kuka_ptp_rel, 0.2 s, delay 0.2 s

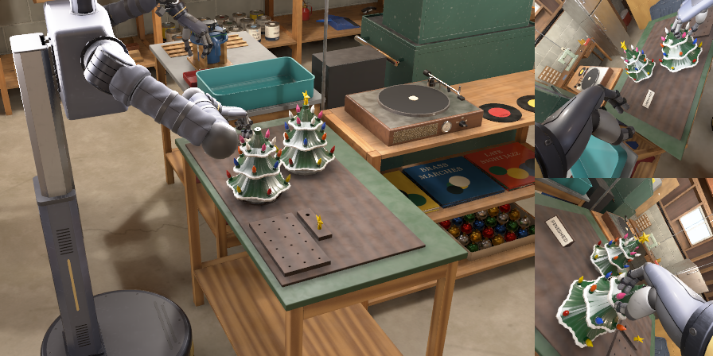R joints 56 37 -92 125 2 -83 68, 462 -74 1010, 30 -16 -94, 90 37 22, 22, tips 14 28 125, 24 65 126, 6 66 125, -10 41 60, -22 41 54. L joints 9 68 3 124 79 -75 -3, 440 319 1152, 0 0 -100, -82 58 -1, 34, tips 15 -22 124, 24 -71 125, 6 -71 125, -10 -40 66, -21 -39 59. Torso joints 853. Base. Camera -143 -1928 2037, 30 80 -52, 94 -35 -1

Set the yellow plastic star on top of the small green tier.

R: PTP_REL {A1 2.53, A2 1.39, A3 1.23, A4 3.09, A5 3.72, A6 -2.03, A7 -0.20}
R: GRIP(25.8)
R: SET_little({little_x 0.1, little_y 0.0, little_z 1.2})
L: PTP_REL {A1 0.08, A2 -0.03, A3 -0.13, A4 0.07, A5 -0.11, A6 0.00, A7 0.09}
L: GRIP(34.0)
